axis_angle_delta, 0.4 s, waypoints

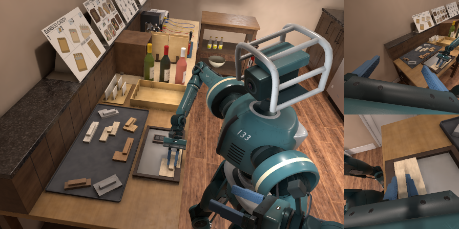R 264 -201 47, 25 67 -70, 94 -35 1, 22. L 288 292 496, 63 -74 -24, -75 -50 -43, 110. Base. Camera 521 579 982, -23 -76 -61, -97 23 8

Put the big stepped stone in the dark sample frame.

right position: 0.0 0.0 0.0; rotation: -0.75 0.66 -0.11 0.3; gripper: 3.4
left position: 0.0 0.0 0.0
base: 0.0 0.0 0.0
